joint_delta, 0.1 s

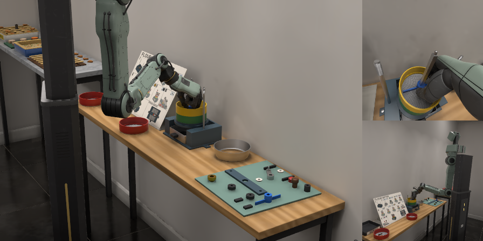R joints -56 -6 113 -32 -80 79, 416 327 147, 11 31 -94, 95 -32 1, 8, tips 20 38 148, 21 78 149, 8 54 75, -13 51 67. Torso joints 766. Base. Camera -81 -2009 966, 18 92 -35, 98 -19 0

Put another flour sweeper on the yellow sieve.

R500500499500500500492t501501500i501499500m500500500r500500500 B500500500
